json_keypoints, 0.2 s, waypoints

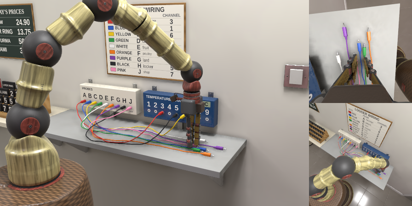R 510 -347 32, 1 -1 -100, -100 7 -1, 22. Base. Camera -636 -837 549, 83 48 -28, 49 -87 -3
{"arm": {"points": [508.8, -346.0, 152.0, 530.6, -348.2, 32.2, 488.8, -345.2, 31.8]}, "base": [0.0, 0.0, 0.000]}

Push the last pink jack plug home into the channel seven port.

{"arm": {"points": [509.6, -340.9, 152.1, 530.6, -342.0, 32.1, 488.6, -339.2, 32.1]}}
